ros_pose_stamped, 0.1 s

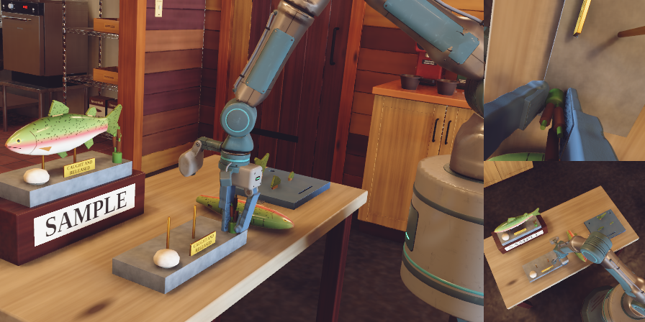R 554 105 47, 1 0 -100, 97 -25 1, 20. Base. Camera 218 1286 547, 25 -93 -27, -96 -28 8
pose: {position: {x: 0.5543, y: 0.1055, z: 0.0470}, orientation: {x: 0.789, y: 0.614, z: 0.005, w: 0.004}}
gripper: {position: 0.0200}
base: {forward: 0.0000, left: 0.0000, turn_left: 0.000}

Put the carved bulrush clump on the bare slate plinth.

pose: {position: {x: 0.5546, y: 0.1053, z: 0.0467}, orientation: {x: 0.789, y: 0.614, z: 0.006, w: 0.004}}
gripper: {position: 0.0361}
base: {forward: 0.0000, left: -0.0002, turn_left: 0.000}
